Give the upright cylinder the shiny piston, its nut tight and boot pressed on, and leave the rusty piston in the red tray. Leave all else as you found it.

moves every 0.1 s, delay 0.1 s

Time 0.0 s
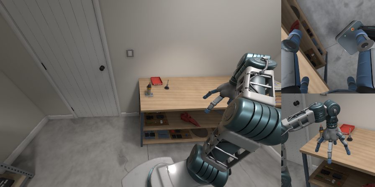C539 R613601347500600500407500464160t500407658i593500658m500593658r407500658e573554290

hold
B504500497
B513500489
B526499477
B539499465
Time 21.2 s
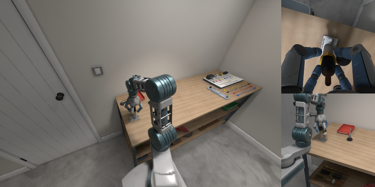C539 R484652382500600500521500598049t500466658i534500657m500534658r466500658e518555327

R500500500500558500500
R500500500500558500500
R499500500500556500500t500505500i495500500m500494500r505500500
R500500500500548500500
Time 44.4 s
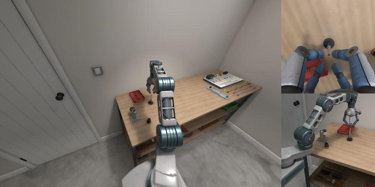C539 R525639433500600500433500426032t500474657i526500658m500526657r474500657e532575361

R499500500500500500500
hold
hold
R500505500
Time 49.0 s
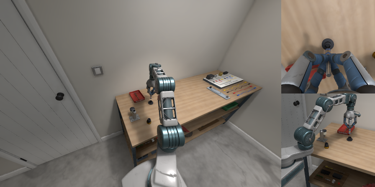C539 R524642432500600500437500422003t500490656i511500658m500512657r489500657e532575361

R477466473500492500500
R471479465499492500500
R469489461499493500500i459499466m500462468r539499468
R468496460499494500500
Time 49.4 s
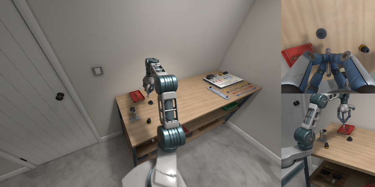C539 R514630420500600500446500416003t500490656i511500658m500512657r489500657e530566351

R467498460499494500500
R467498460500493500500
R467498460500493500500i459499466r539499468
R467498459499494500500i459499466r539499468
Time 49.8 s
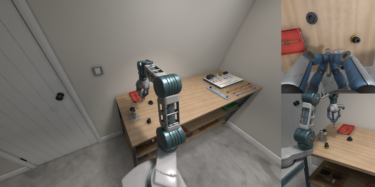C539 R501629403500600501455501411003t500490656i511500658m500512657r489500657e528559337

R467498460499494500500i459499466r539499469
R469499463499494501500t500526482i459499466r539499469
R473501467499495501500i459499466r539499469
R483507479499496500500i459499466r539498469
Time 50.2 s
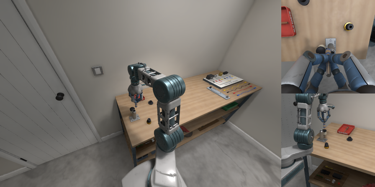C539 R488628386500600501462501407003t500490656i511500658m500512657r489500657e527555327

R492510491499497500500i459498466r539498469
R498508498i459498466r539498469
Ri459498466r539498469
Ri459498466r539498469
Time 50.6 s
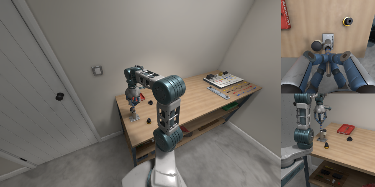C539 R484632382500600500465500406003t500490656i511500658m500512657r489500657e526555324

Ri459498466r539498469
Rt500530478i455498458m500457460r544498461
R501503501t500534473i451499450m500453452r548499453
R501507501t500535472i450499448m500452450r549499451
R500509500i450499448r549499451
R499508500i450499447r549498451
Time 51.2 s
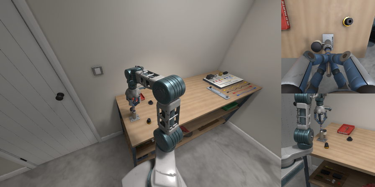C539 R485633382500600500465500406003t500490656i511500657m500512657r489500657e526555325

R500509500i450499447r549498451
R500511500i450499447r549498451
R500515500i450498447r549498451
R500520501i450498448r549498451
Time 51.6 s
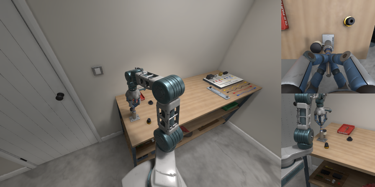C539 R484636383500600500465500406002t500490656i511500657m500511657r489500657e526555326

R500523501i450498448r549498451
R500523500i450498447r549498451
R500521500i450498447r549498451
R500518500i450498447r549498451
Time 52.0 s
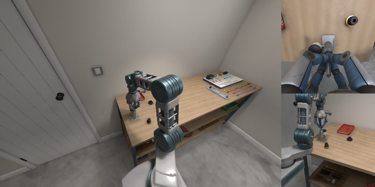C539 R484643383500600500465500406002t500490656i511500657m500511657r489500657e525556328

R500515500i450498447r549498451
R500512500i450498447r549498451
R500509501i450498447r549498451
Ri450498447r549498451
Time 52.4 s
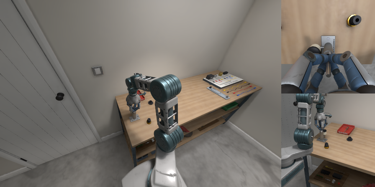C539 R484648383500600500465500406002t500490656i511500657m500511657r489500657e524556329

Rt500535471i450500448m500453451r549500449
hold
R500507500
R500505500
R500503500
R500502500
R500500500t500528480i458500464m500460466r541500465
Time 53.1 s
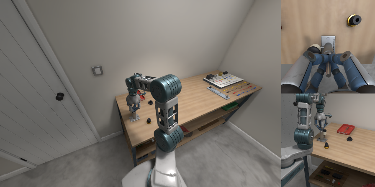C539 R484648383500600500465500406002t500490656i511500657m500511657r489500657e524556329

Rt500510495i484500491m500484491r516500491
Rt500499500i501500500m500501500r499500500
Rt500497500i503500500m500503500r497500500
Rt500495499i505500499m500505499r495500499
Rt500484500i516500499m500515499r484500499
Rt500484500i516500499m500515500r484500500
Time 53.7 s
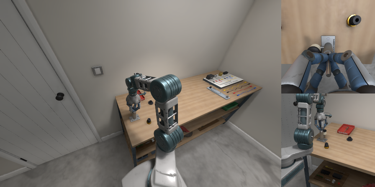C539 R484648382500600500465500406010t500486656i514500658m500515657r486500657e524556328

Rt500490501i511500500m500510501r489500501
Rr496500501
Ri500500501
hold
Rr501500500
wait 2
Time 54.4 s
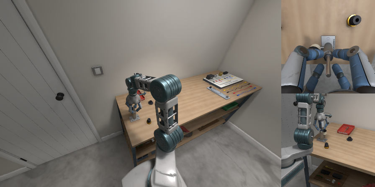C539 R484648382500600500465500406037t500472657i528500658m500528658r472500658e524556328

R500493500t500492500i508500500m500508500r492500500
R500484500
R500469500500499500500t500493500
R502459499
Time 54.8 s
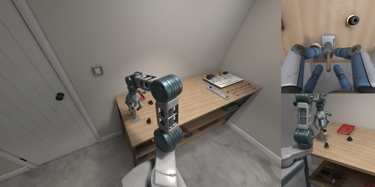C539 R484643382500600500465500406050t500466657i534500658m500534658r466500658e525556327

R513459496500499500500
R526467491500499500500
R540483487
R548499484
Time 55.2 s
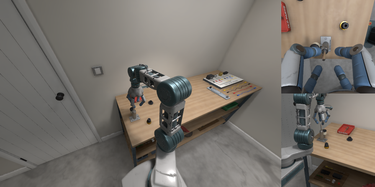C539 R492628380499600500467500406053t500464657i536500658m500536658r464500658e530554321

R550511483499499499500
R547520484
R536533487500499500500
R525544491500499500500
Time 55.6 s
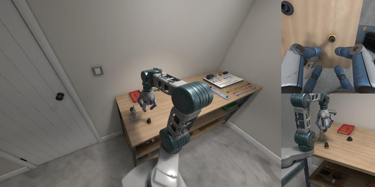C539 R512634374500600500468500405053t500464657i536500658m500536658r464500658e542553311

R513549496
R505547499500499500500
R500536500
R500523499
